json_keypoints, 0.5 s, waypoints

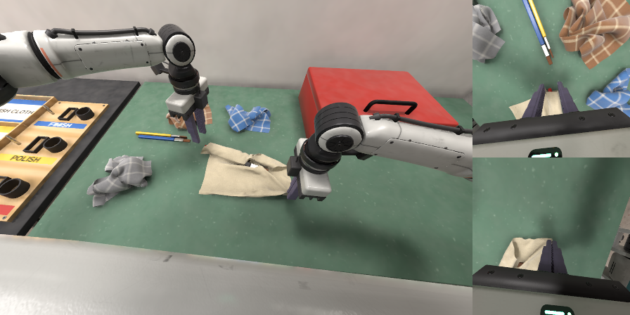R 347 -132 824, 0 0 -100, -100 2 0, 2. L 509 168 868, 0 0 -100, 97 -26 0, 34. Base. Head 6 54. Camera 142 7 1268, 58 6 -81, 10 -99 0
{"right": {"points": [346.9, -131.5, 944.5, 357.9, -131.9, 824.5, 335.8, -131.5, 824.5]}, "left": {"points": [508.9, 167.2, 987.8, 534.7, 160.6, 867.7, 482.7, 174.5, 867.8]}, "base": [0.0, 0.0, 0.000], "head": [0.101, 0.949]}

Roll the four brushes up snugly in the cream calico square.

{"right": {"points": [347.0, -131.4, 944.5, 356.9, -131.9, 824.5, 336.9, -131.5, 824.5]}, "left": {"points": [505.4, 170.5, 975.4, 528.4, 163.6, 855.5, 482.2, 175.9, 855.4]}, "base": [0.0, -0.1, 0.000]}
